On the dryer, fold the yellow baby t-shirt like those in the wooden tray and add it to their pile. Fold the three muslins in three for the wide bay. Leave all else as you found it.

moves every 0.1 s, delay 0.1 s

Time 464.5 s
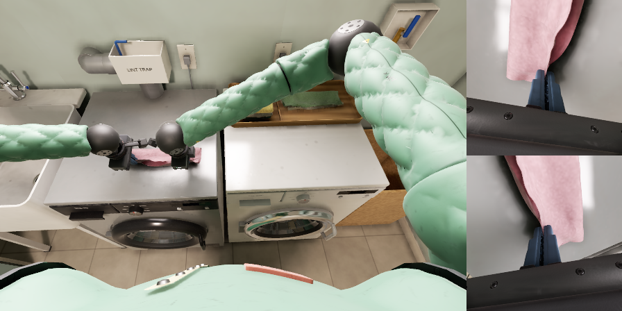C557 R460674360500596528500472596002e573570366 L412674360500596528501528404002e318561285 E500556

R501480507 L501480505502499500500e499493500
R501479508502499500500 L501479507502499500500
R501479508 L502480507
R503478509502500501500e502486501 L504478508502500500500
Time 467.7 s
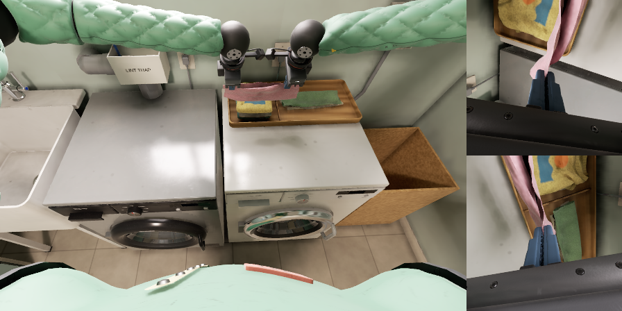C557 R555630410499594533497467594002e656534328 L506631409498594533503533406002e388548358 E500556

R544500518501499500500 L545500518501499499500e550507519
R545500519 L545500518
R546500519 L545500517
R545502519500499500500 L545501518
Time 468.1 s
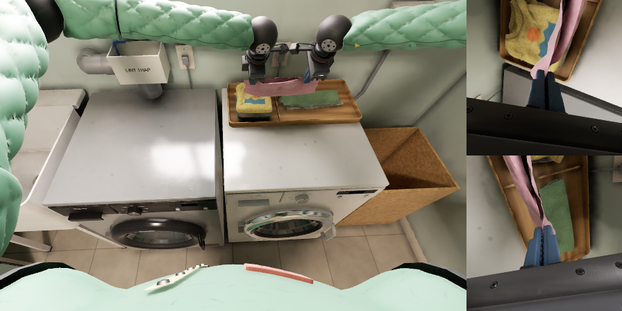C557 R574631418499594534496466594002e664536320 L525631416498594534504534406002e407550364 E500556

R545502519 L544502518501499500500e553510511
R542502519e505506495 L542503517e553510509
R539502519e502505499 L539502517e552511508
R535502518e499506503 L535502517500499499500e547512505
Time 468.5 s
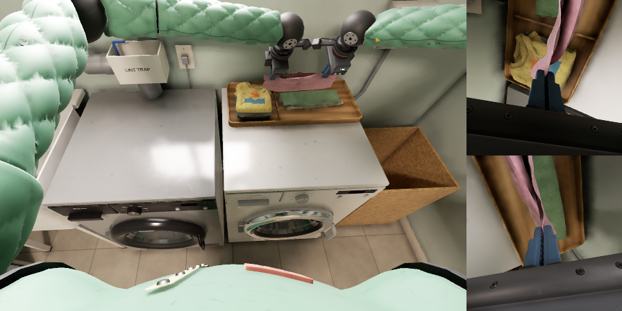C557 R592633427498594534496466594002e668537314 L543633424498594534505534406002e426552368 E500556

R531504517500499499500e497509505 L530503517
R526503517e496509506 L526503517
R521504515501499500500e494510509 L521504515501500500500
R516505516e492508511 L517506515
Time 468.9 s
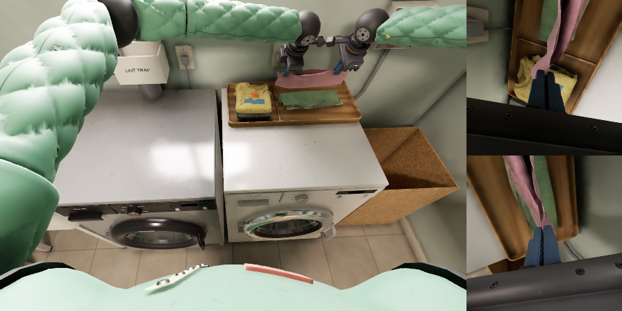C557 R603635434498594533495467594002e668540314 L555635432498594533506533406002e439555368 E500556

R513507516 L514508515
R511511516 L511512516
R511514516 L510513517
R509515515 L509514515
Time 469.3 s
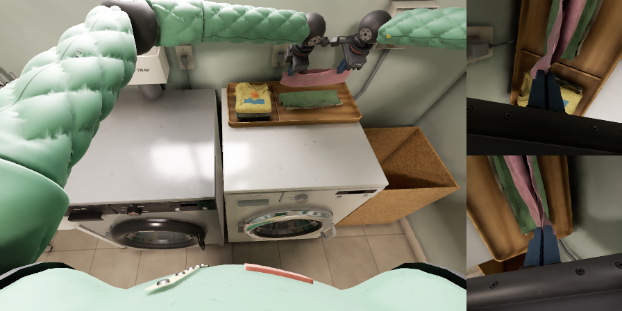C557 R609640441498594534495466594002e666542317 L560640439498594534506534406002e448560368 E500556

R508513513 L508514513
R505510509 L505510509
R503505505 L502506506
R500501501 L500501502
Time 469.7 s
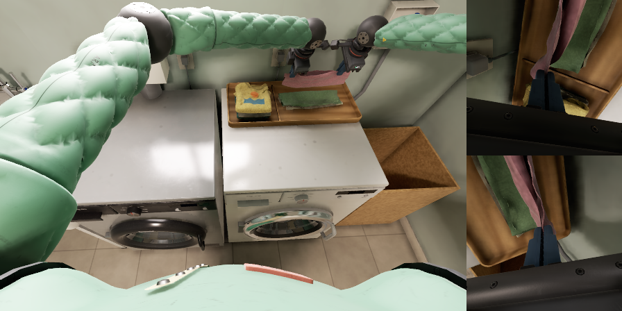C557 R612646446498594534494466594002e663545319 L563646443498594534506534406002e453564366 E500556

hold
hold
L499498498500499500500
hold
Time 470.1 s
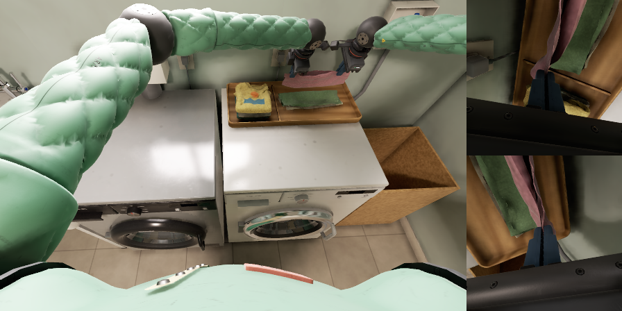C557 R612646446498594534494466594002e664545320 L563646443498594534506534406002e454564367 E500556

L500499499
hold
hold
L497497499
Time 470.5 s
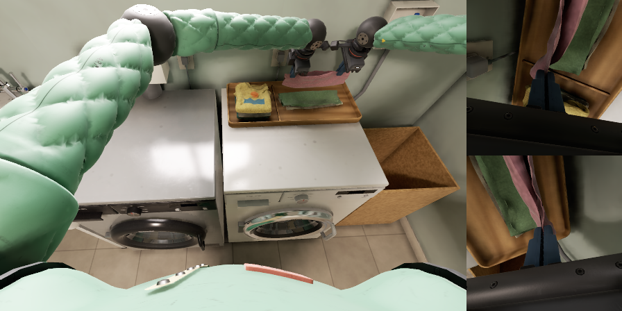C557 R612646446498594534494466594002e663545320 L563646443498594534507534406002e454564366 E500556

R497497498 L496497499
hold
hold
hold
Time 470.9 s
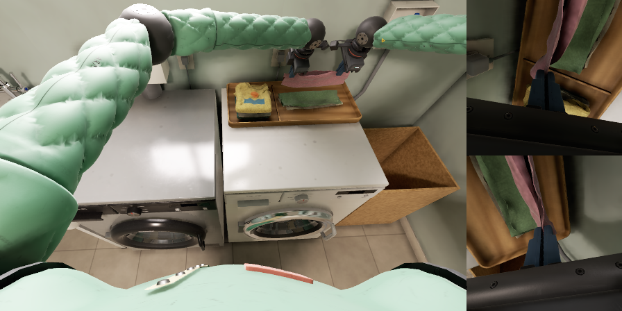C557 R611646446498594534494466594002e664545320 L563646444498594534507534406002e454564367 E500556

hold
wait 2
R498503499 L499503498501500500500
R499508499501500500500 L499509499
R499516499502500500500 L499516499502500500500e516514497
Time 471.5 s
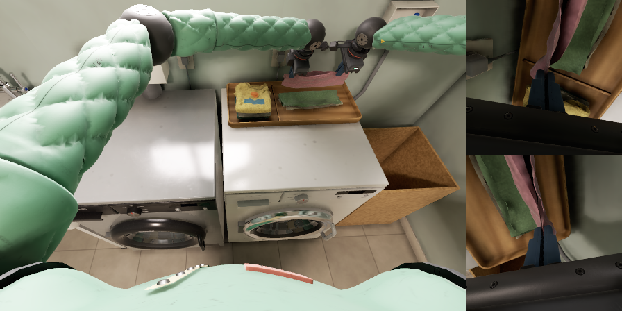C557 R611648446498594534495466594002e663546320 L563648444497594534507534406002e454565367 E500556

R500520499 L499520499502500500500e515516496
R499522499502500500500 L500522499502500500500e516519495
R499520499502500500500 L499520499502500500500e515519495
R499517497503500500500 L499517497503500500500
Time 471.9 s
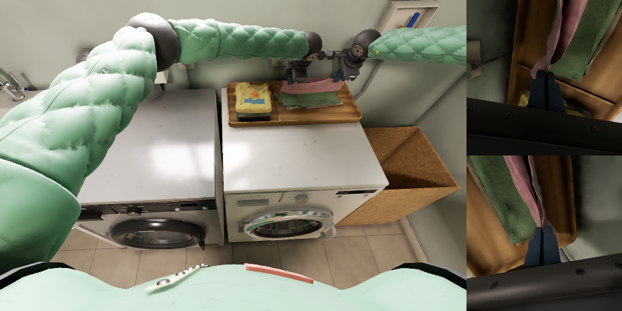C557 R611657446497593537495463593002e662550321 L563657444497593537506537407002e456569366 E500556

R500513495505500500500 L499513495504500500500
R500510492505500500500 L500510493505500500500
R500509490505500500500e498508502 L500509491506500500500
R500508490505500500500 L500509490505500501500
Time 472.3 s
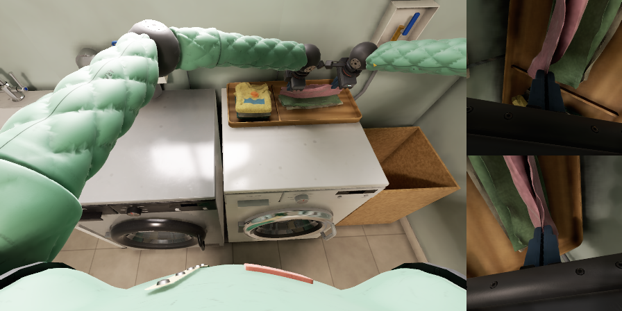C557 R612663444497591542495458590002e664553319 L563663442497590543507543410002e455571365 E500556

R500508490505500500500 L499509489505500501500
R500509489504500500500 L499509489504500500500
R500509487504500501500 L499509488504500500500
R498509487504499501500 L500508488504500500500
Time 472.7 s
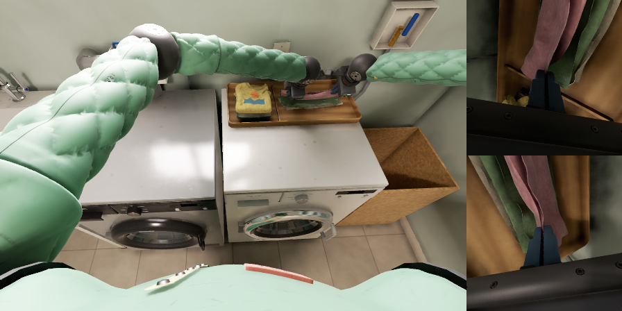C557 R612667440497588548495452588002e667555316 L563667438497588548506548413002e454573365 E500556

R500508486504500500500 L500508487504500500500
R500507487504500500500 L500507487504500500500
R499506488504500500500 L499506488504500501500
R499504491504500500500 L500504491504500501500e512505498
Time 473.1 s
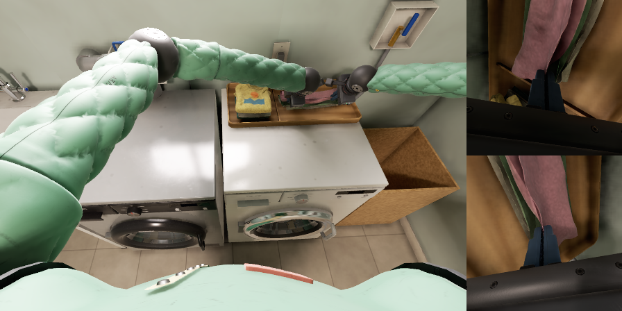C557 R612671435497585553495447585002e670558312 L564671433496585553506553416002e454575365 E500556

R499502494503500500500 L500502495503500500500
R499501496502500500500
hold
hold
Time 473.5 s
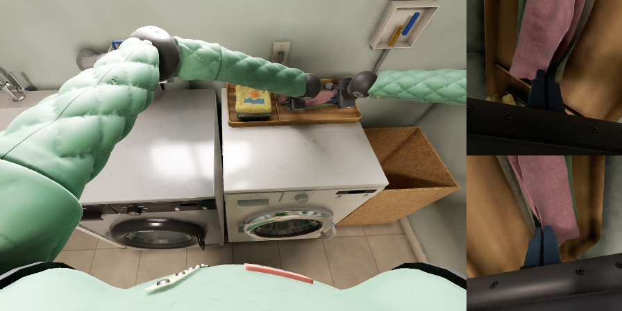C557 R612672434497583555495444583002e671560310 L564672432496583555506555417002e454574365 E500556

L498498498
hold
R499496498 L499496498
R499494497 L500495497
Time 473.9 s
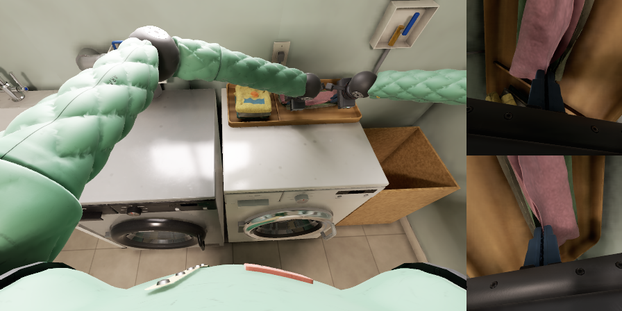C557 R612671434497583555495444583002e671559310 L564671432496583555506555417002e454574365 E500556

R499494496e495498507 L499495496
R499496496500500500515 L499496496501500500515
R499497497
R499497498 L499497499500500500500
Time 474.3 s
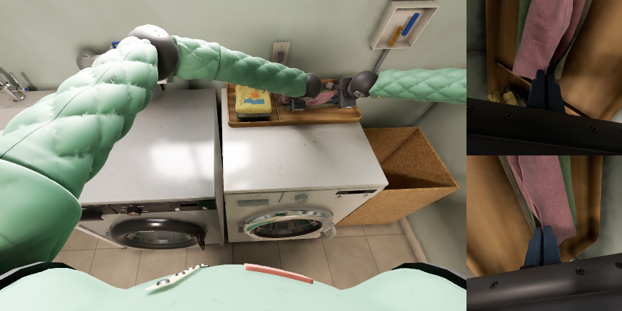C557 R612670433496583555495444583010e671558309 L564671431496583556506556417017e454573366 E500556

L499496499
R500497499
R500497497 L499497497
R499496495500500500503 L499496495500500500503
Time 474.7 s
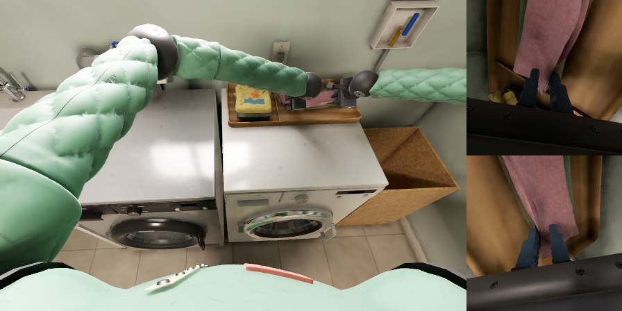C557 R613670433496583555495444583017e672558309 L564670431496583555506556417017e454573366 E500556

R499495491 L500495492
R500493489 L500494489
R500492488 L500493488
R499491488500500500505 L500491488500500500505
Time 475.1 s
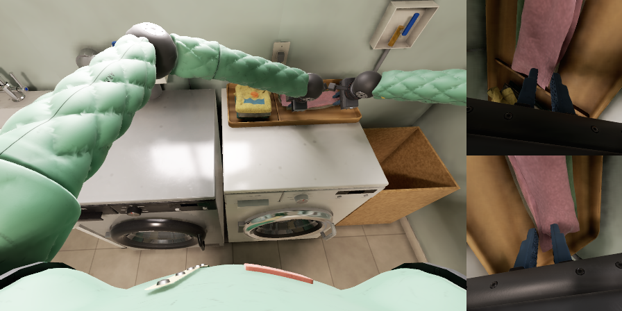C557 R613668430496583555495444583020e674557306 L564668427496583555506556417020e453572366 E500556

R499487486 L500486486
R500481484500500500503 L500480485500500500503
R500472482 L500472482e502487502
R500467481500500500504e507488489 L500467481500500500504
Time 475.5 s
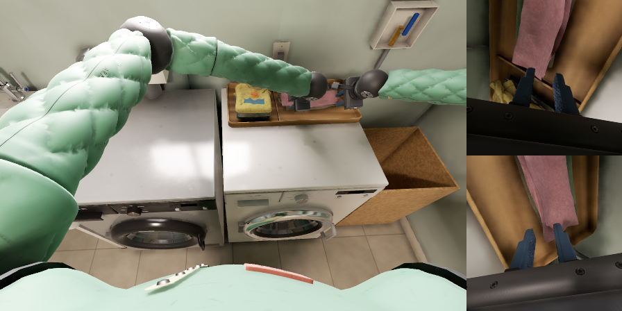C557 R613662425496583556495444583028e677556301 L564663422496583555506556417028e451570366 E500556

R500464481 L500463481
R500465482500500500503 L500465483500500500503
R500473486 L500474487
R500481491 L500481491
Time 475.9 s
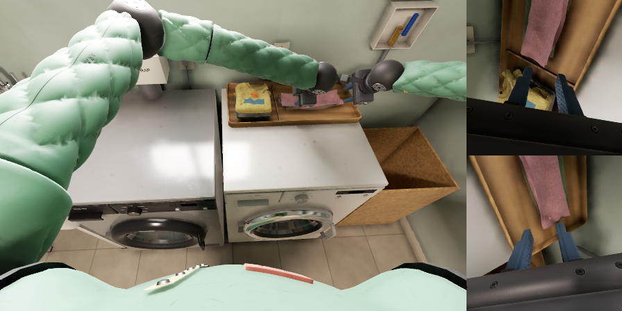C557 R613648417496583556495444583035e683550292 L565648415496583556505556417035e448559368 E500556

R499490496 L500490495
hold
hold
hold
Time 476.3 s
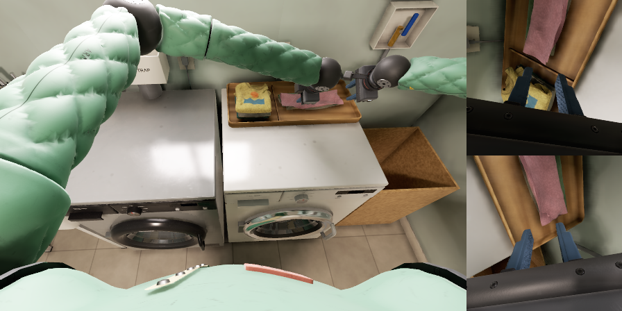C557 R613646416496583556495444583035e683550290 L565646414496583555505556417035e448558368 E500556

R499496495499500500507 L495496495499500500507
R499494491498500499514 L490493491498500500514
R498491487497500499500 L483489486497500499500
R497488484497500499515 L477486482497500499507e483493501
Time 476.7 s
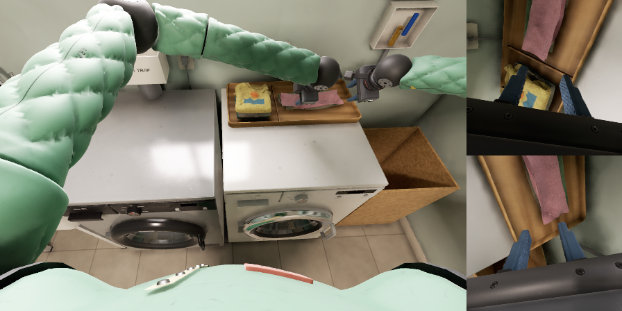C557 R613644413497585553495447584049e683549288 L561644411496585553506553416049e443557368 E500556

R497486480497500500500e501495494 L472484478497500500500e477492500
R498486477497500500507e504494492 L469482475497500500507e473492500
R498486475497500500500 L465482473497500500500
R498487475497500500507 L464483473497500500507
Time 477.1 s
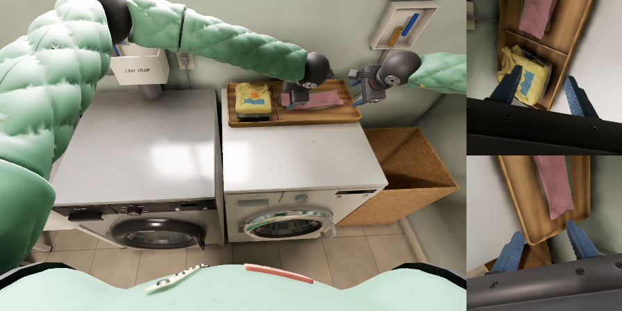C557 R613639405497587550495450587063e687547283 L549637402497587550506550414064e430551368 E500556

R498487477497500500500 L463486475497500500500
R497490478497500500505 L464489476497499500505e468495496
R497493479497500500500 L463492478497499500500
R497494479497500499505 L461493479497499499505
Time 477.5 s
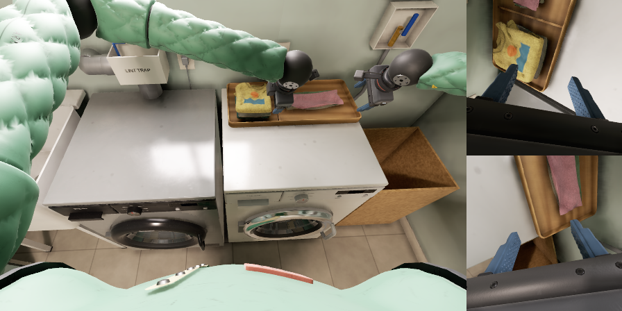C557 R612636396497589546495454588075e689547276 L534633392497588547506547412076e414549367 E500556

R497495479497500499500 L456495478496498499500
R497494478496500500505 L452494477496498499505
R497494477497500500500 L450495477497498500500
R496494476497500500505 L447495476497498500505
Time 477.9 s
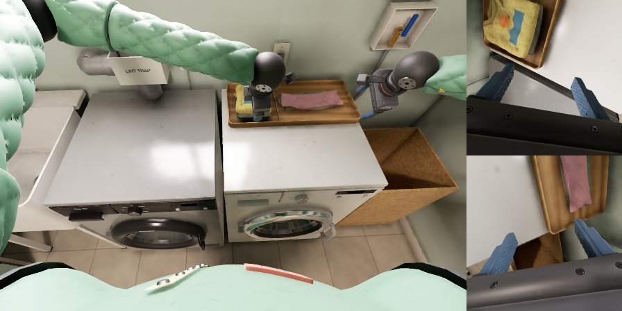C557 R612634387497591542495458590085e691547271 L515631383497591542509542410086e395548361 E500556

R496495477497500500500 L447495477497498499500e452493480
R496495478497500499505e501500497 L446496477497498499505e451491477
R497495479497500499500e501498497 L448496478497498499500e453494475
R497495480497500500505e501497497 L450496480497498500505e455497474
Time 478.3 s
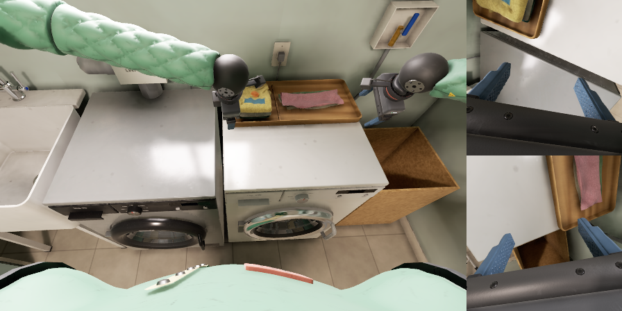C557 R611632379498592539495461592095e693547266 L494629374498592539512539409096e374545352 E500556

R497497480496500500500 L452498481496498500500e458500473
R496496482497500500505 L457497482496499499505e460500472
R497497485497500500500 L464497485497499499500e466500475
R497498487497500500505 L470498488497498499505e473499479
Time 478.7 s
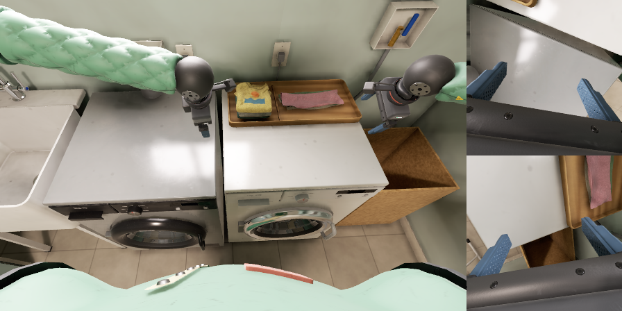C557 R610631372498594535495465594105e694547263 L478628368498594534514534407106e360544343 E500556

R498498491497500499500 L479498491497498500500e485500487
R499499494497500499500 L486499493497498500500
R499498497498500500500 L493499496
L497499499
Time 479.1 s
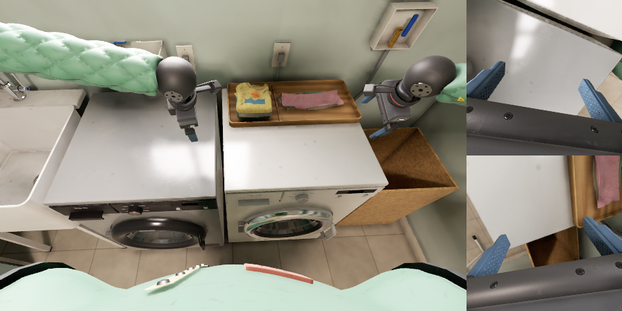C557 R610631370498595531494469595110e694547263 L470628365498595531517531406110e351544336 E500556

hold
hold
hold
hold
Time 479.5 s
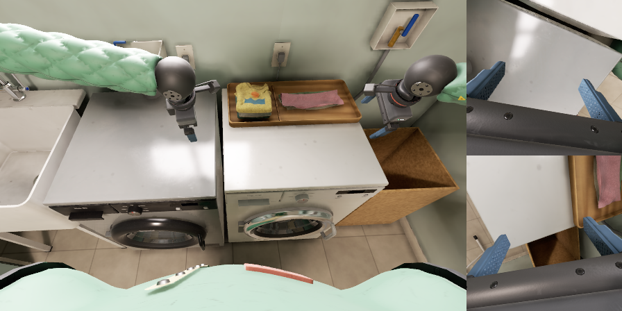C557 R610631369498595531494469595110e694547262 L470628365497595531517531406110e350544335 E500556

hold
hold
hold
hold
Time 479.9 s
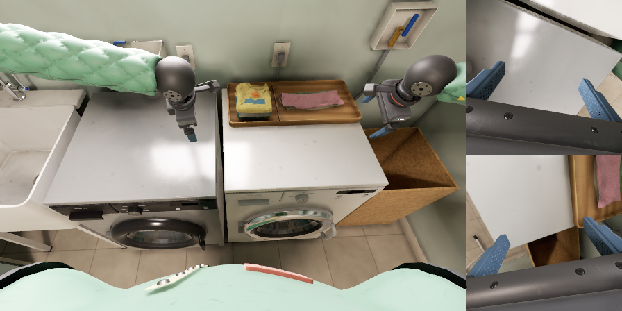C557 R610631369498595531494469595110e694547262 L470628365497595531517531406110e350544335 E500556

done
